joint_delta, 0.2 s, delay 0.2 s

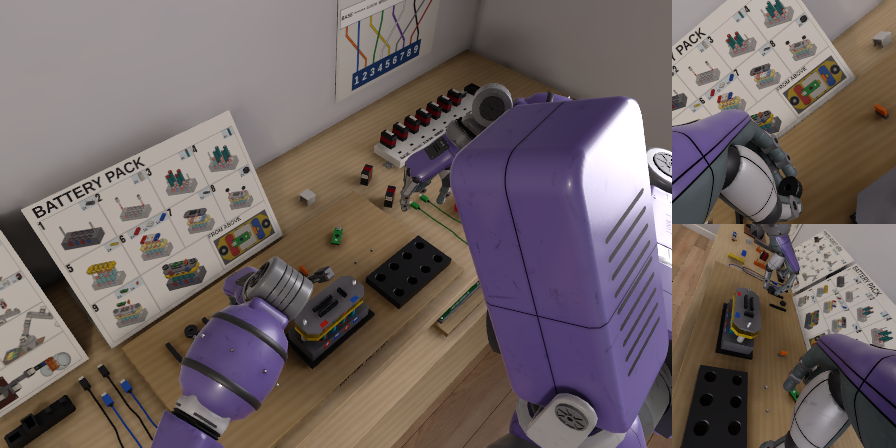R joints 113 75 -74 98 114 -72 -40, 485 -303 184, 0 0 -100, 47 88 0, 39, tips 15 10 124, 15 84 125, 6 43 74, -10 40 66. L joints 102 35 -73 110 46 -87 66, 548 64 116, 0 0 -100, -100 7 0, 17, tips 15 -29 125, 23 -62 126, 6 -61 126, -10 -43 56. Torso joints 412. Base. Camera 108 333 889, 47 -49 -73, -70 -71 3

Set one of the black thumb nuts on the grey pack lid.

R501501501500501499501501t500500500i500500500m500500499r500500500 L540383499506533460500485t501490497i499505499m500505498r500501501 T499
